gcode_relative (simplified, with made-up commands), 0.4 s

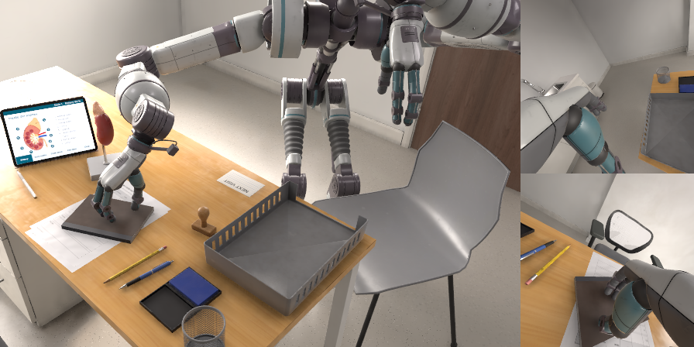R 670 -649 32, 1 0 -100, 57 -82 1, 46, tips 20 29 152, 30 96 155, 6 94 154. L 740 -19 389, 0 0 -100, -100 0 0, 119, tips 22 14 152, 30 -130 154, 6 -130 154. Camera 1658 -387 839, -82 8 -57, 6 100 4

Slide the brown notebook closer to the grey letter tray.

T1 G91 G1 X-14.3 Y54.7 Z-0.2 A0.3 B0.1 C0.3 S54.0
T1 M100 (thumb) 1.1 -4.9 0.3
T1 M100 (index) 0.9 -1.9 0.1
